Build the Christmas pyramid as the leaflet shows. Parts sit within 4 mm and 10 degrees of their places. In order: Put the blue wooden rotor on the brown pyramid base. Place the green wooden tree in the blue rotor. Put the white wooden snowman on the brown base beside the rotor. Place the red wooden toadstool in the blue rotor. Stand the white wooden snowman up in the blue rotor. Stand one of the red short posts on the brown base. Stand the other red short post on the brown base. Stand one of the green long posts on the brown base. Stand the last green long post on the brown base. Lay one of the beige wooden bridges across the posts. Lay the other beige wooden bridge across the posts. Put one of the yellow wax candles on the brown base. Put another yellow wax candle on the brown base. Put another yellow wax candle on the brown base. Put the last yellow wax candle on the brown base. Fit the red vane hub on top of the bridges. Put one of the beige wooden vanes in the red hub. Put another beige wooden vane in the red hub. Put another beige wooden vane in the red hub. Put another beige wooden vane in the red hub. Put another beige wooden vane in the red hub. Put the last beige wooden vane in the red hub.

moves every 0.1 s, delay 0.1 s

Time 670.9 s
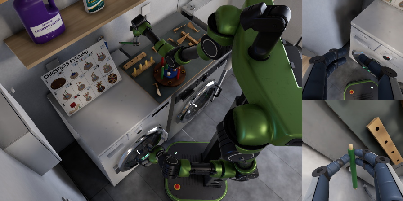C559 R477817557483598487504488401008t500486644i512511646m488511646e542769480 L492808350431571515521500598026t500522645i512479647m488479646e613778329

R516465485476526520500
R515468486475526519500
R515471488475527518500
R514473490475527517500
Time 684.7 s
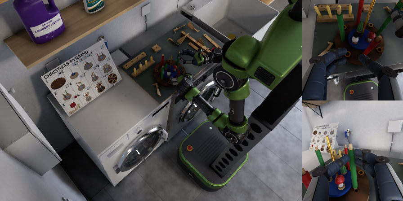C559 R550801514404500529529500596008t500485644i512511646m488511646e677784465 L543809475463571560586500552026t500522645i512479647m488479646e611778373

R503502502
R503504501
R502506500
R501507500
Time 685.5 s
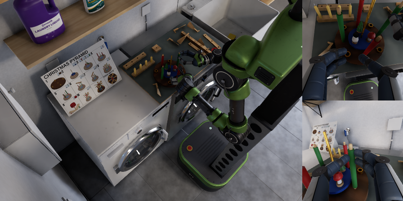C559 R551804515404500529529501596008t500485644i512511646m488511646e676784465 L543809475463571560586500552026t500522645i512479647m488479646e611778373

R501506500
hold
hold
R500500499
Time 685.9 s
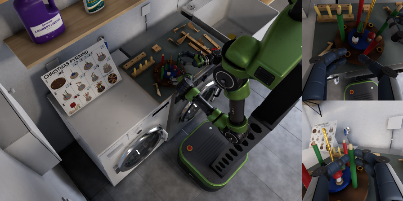C559 R551806515404500529529501596008t500485644i512511646m488510646e676785465 L543809475463571560586500552026t500522645i512479647m488479646e611778373

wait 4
Rt500507497i500493497m500493497 Lt500509500i500491499m500492500
R502499499t500501500i500499500m500499500 Lt500517500i500483499m500483500
Rt500498500i500502500m500502500 Lt500524500i500476500m500476500
Rt500498500i500503500m500503500 Lt500527500i500473500m500472500
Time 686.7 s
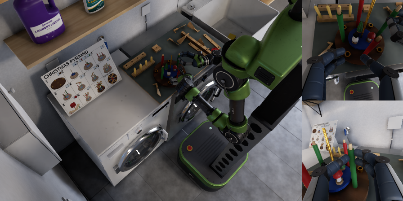C559 R551806515404500529529501596009t500485645i512511646m488511646e676785465 L543809475463571560586500552039t500529645i512473646m488473647e611778373

Rt500497500i500504500m500504500 Lt500528500i500472500m500471500
R502500499t500494500i500508500m500508500 Lt500523500i500476500m500476500
R509500497t500495500 Lt500516499i500483499m500484499
R516499495t500497500i500506500 L501499501
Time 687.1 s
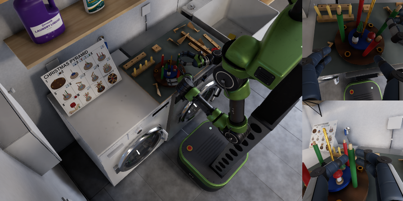C559 R552806515404500529529501596017t500481645i512515647m488515646e676784465 L543809475463571560586500552104t500561646i512440647m488440647e611778373

R522498495m500503500 L506496506499502501500t500503500
R524494497t500500501 L512492513498505502500i500499500
R520484507500499499500 L521486524496511505500
R514472518 L528480534493517507500
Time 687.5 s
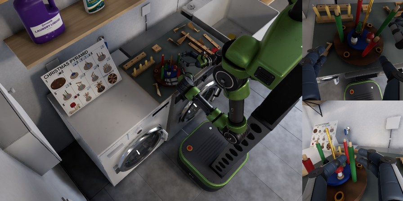C559 R557805514404500529529501596026t500478645i512521647m488521646e680784461 L544808476464571560586501551119t500569645i512432646m488432647e609779373

R509457532500498498500 L535476545491522510500
R506446543500497498500 L540474552489525511500
R504438550500496497500 L544475557489525511500
R504434553500496496500 L547479560490523509500
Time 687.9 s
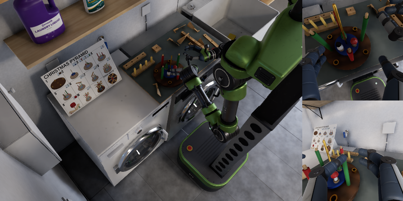C559 R560792523404502526526500597026t500478646i512521647m488521646e674784462 L555801490470574561595515529119t500569646i512432647m488432646e592784382

R503432554499495494500 L548486561492519507500
R503432553499494492500 L549493562493514505500
R502435550498493491500 L549503561495510502500
R503441545498493490500 L549512560496506500500
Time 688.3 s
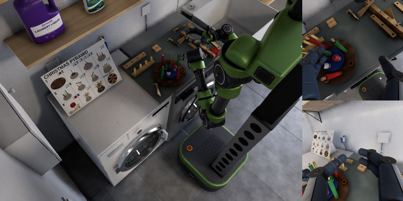C559 R561772539402508520520500598026t500478646i512521647m488521646e662786477 L569797509476577559597524508119t500569646i512432647m488432646e583786401

R503452536498494492500 L548522558
R502464526 L545530555499500498500
R502478515 L541538549500499497500
R501488506500499499500 L536542542500498497500
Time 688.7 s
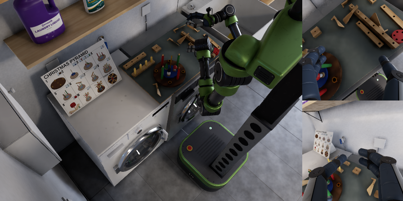C559 R561759550402516514515500599026t500478646i512521647m488521646e656784489 L581802526478579557597524504119t500569646i512432647m488432646e583785413

L528542532500499497500
L520538523
L511532513
L505526506
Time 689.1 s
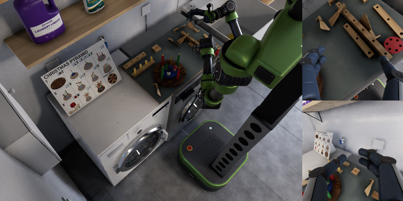C559 R561756552402517514514500599026t500478646i512521647m488521646e654784492 L591816538479580556598522505119t500569646i512432647m488432646e584783421

L502517501
hold
L500504498
hold
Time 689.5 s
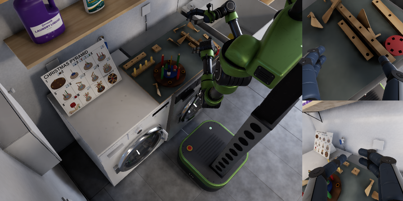C559 R561756552402517514514500599026t500478646i512521647m488521646e654784492 L592821540480580556598521505119t500569646i512432647m488432646e585783421

hold
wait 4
R500499498 L499499498
hold
hold
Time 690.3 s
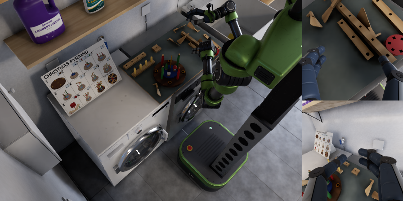C559 R561757552402517514514500599026t500478646i512521647m488521646e654784492 L592822539480580557598521505119t500569646i512432647m488432646e584783421

R499499498 L500499499
hold
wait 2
L498506500
L497513502
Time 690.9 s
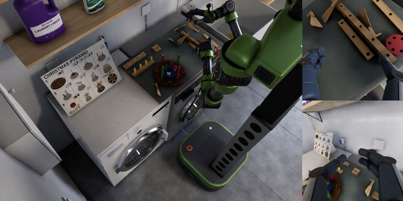C559 R561756552402517514514500599026t500478646i512521647m488521646e654784492 L592822539480580557598521505119t500569646i512432647m488432646e584783421

L496520502
L496521502
L492517501
L487510500
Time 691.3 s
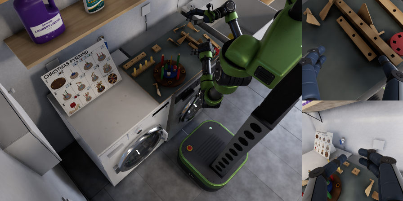C559 R561756552402517514514500599026t500478646i512521647m488521646e654784492 L591827540480580556598521505119t500569646i512432647m488432646e584783421

L482503499
L479501497
L478500497
L478500496
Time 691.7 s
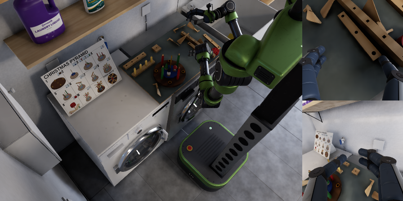C559 R561756552402517514514500599026t500478646i512521647m488521646e654784492 L587829540480580557598521505119t500569646i512432647m488432646e583783421

L478499497
L478499497
L478499498
L477499498
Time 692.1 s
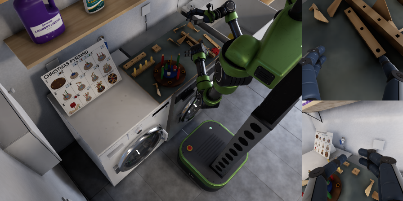C559 R561756552402517514514500599026t500478646i512521647m488521646e654784492 L580829540480580557598521505120t500569645i512432647m488432646e582783421

L477499499
L479499499
L486497499
L493493499
